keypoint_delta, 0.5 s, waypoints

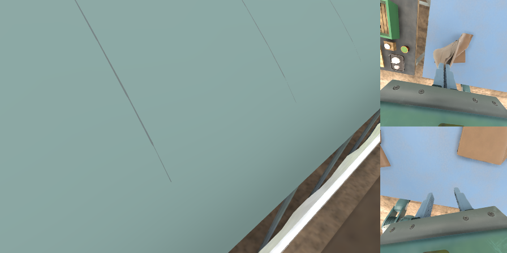R 95 756 1182, 0 100 0, -43 0 -90, 50. L 566 690 1477, 0 100 -1, -77 0 -63, 3. Base. Camera 1065, 1 66 75, 100 -2 0

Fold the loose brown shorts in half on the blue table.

R486505501509496508516502505 L487482510511498483506499475 B500500500
